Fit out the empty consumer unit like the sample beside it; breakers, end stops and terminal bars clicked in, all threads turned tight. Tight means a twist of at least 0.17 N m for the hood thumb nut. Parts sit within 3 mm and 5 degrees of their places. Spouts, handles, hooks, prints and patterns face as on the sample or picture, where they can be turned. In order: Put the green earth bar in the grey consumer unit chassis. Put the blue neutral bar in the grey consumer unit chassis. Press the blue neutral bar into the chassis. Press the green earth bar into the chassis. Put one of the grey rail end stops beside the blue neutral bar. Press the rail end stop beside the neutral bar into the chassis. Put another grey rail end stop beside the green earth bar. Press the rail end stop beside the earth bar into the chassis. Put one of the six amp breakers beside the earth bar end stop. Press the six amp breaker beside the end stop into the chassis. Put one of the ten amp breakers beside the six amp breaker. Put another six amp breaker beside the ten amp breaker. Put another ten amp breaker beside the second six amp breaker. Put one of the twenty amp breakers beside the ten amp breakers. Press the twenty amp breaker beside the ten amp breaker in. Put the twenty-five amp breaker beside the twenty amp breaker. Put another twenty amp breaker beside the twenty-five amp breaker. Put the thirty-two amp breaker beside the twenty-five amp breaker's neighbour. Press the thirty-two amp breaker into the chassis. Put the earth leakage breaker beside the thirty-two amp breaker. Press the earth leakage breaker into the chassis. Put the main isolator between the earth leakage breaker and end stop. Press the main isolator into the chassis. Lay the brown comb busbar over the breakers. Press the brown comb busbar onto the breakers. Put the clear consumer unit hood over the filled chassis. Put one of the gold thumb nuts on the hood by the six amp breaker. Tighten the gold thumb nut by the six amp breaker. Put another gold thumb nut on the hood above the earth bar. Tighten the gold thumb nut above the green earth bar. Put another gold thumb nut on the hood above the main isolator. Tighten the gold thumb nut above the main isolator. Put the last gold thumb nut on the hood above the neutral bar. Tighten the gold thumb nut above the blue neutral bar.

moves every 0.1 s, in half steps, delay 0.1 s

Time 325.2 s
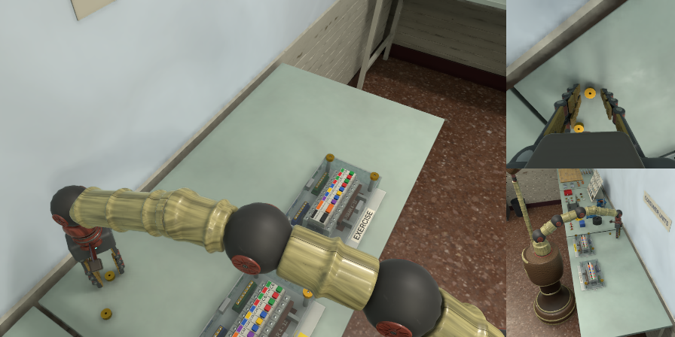C548 R412737379501600500589499546044e506638341

R504502500
hold
hold
hold
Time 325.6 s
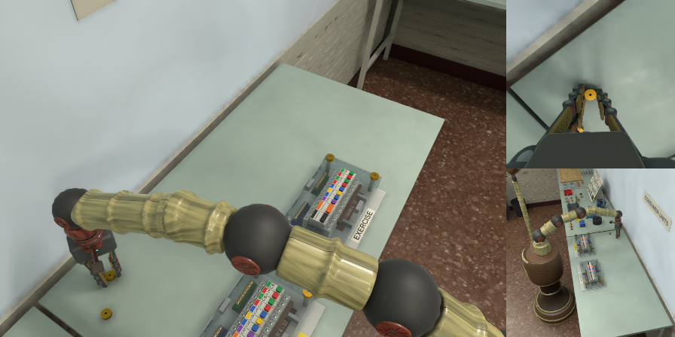C548 R412739379501600500589499546023e506639341

hold
R503478501
R503454501
R504418500
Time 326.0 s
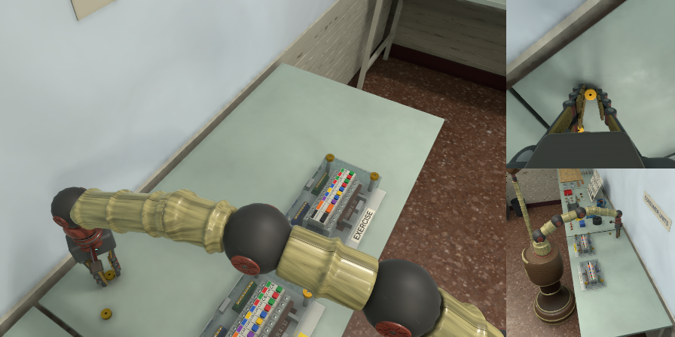C548 R412736379500600500589499546023e506638341

R509398499
R524400502500492500500
R547424505500482500500
R574458508499462498500
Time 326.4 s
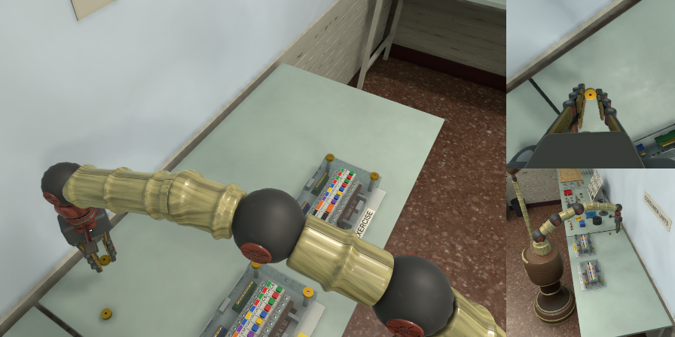C548 R415718379500600501587500549023e510628340

R597480511499440498500
R617494515499426498500
R632494516500422500500
R638496515501422497500
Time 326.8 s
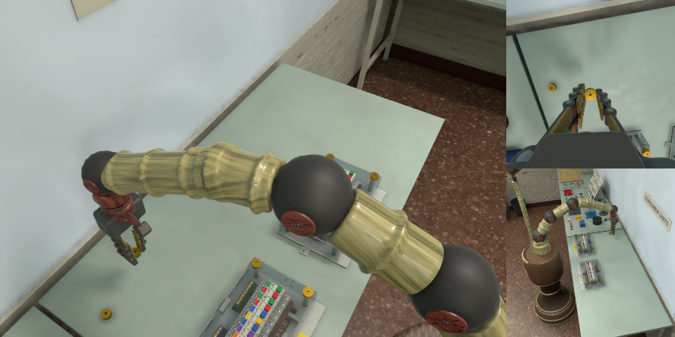C548 R436714382499600500556500583023e524609339

R638496515501420497500
R636498516501420497500
R636498516501420497500
R638496515502420496500
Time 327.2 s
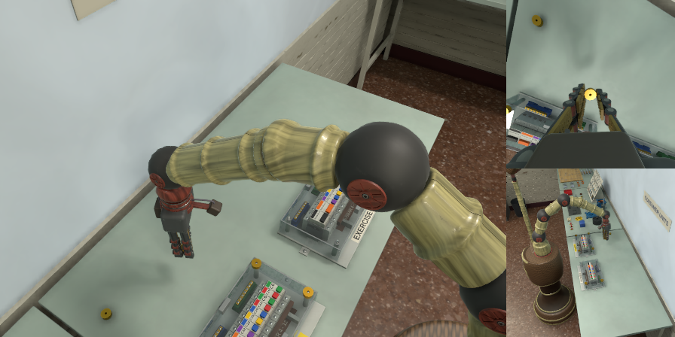C548 R466714385499600500501500600023e542593338

R638496515502420496500
R638496515501420497500
R636496516501420497500
R637496517501420497500
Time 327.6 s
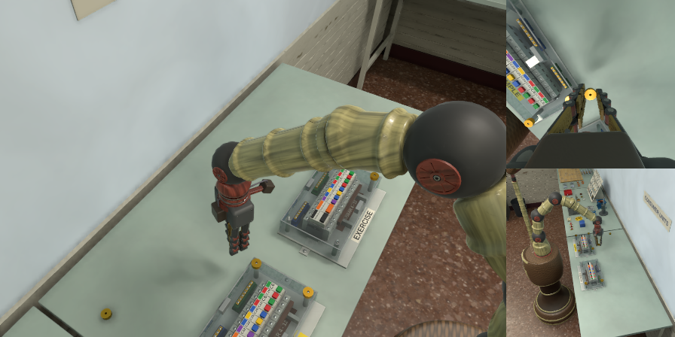C548 R495714388499600500444499583023e560584335

R636496516501420495500
R638496515502420496500
R636496516502420496500
R635496514501422497500
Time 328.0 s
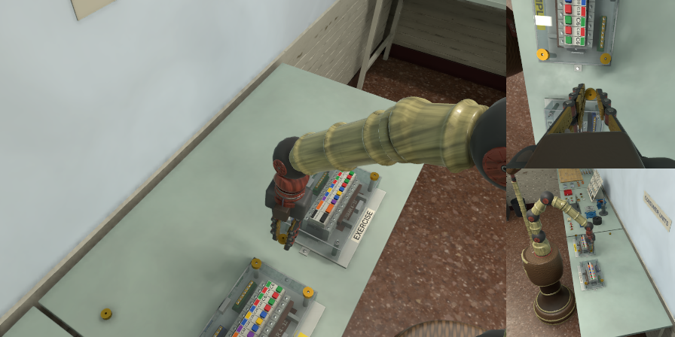C548 R524714391499600500407499537023e576578331

R626496515501424497500
R599496512502430496500
R572500509501440495500
R555508507500462496500
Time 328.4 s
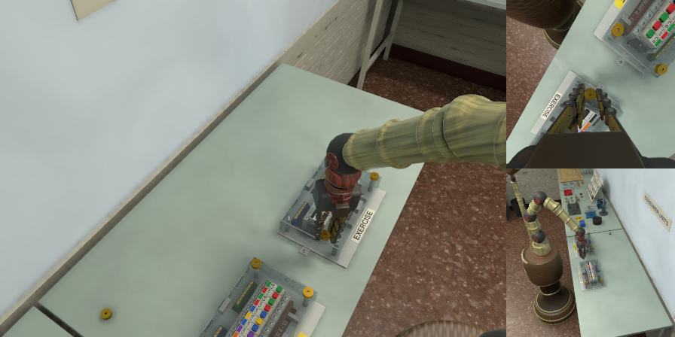C548 R548714394499600500401499484023e588574327

R547516505501482497500
R532516503
R516510500
R503504498
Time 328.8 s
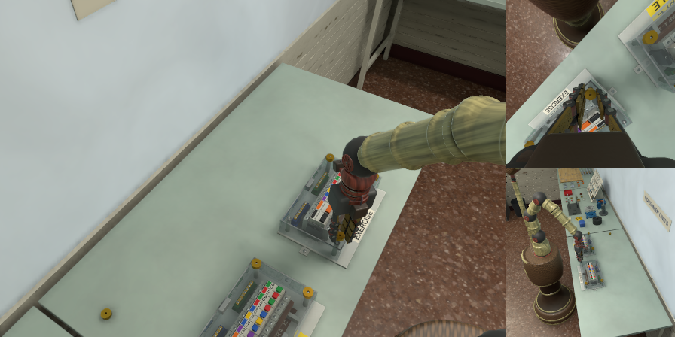C548 R557718395500600500404500472023e590575328

hold
hold
hold
hold
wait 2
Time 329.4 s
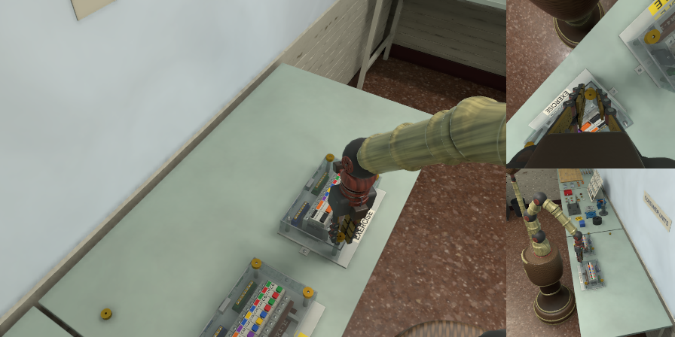C548 R557718395500600500404500472023e590575329

R500498496
hold
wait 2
R500504500
R499510503
